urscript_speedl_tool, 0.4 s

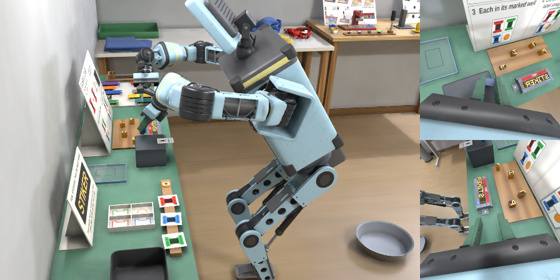R -259 781 1897, 11 70 -70, -99 0 -16, 34. L -237 756 1576, -53 82 21, 37 0 93, 19. Base. Camera 1672, 1 46 89, 100 -2 0

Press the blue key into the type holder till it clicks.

speedl(in_tool([0.000, 0.000, 0.000, 0.00, 0.00, 0.00]), a=5) # right
rq_move(176) # right
speedl(in_tool([0.027, 0.098, 0.027, -0.25, 0.02, 0.37]), a=5) # left
rq_move(255) # left
set_base([0.000, 0.000, 0.000])
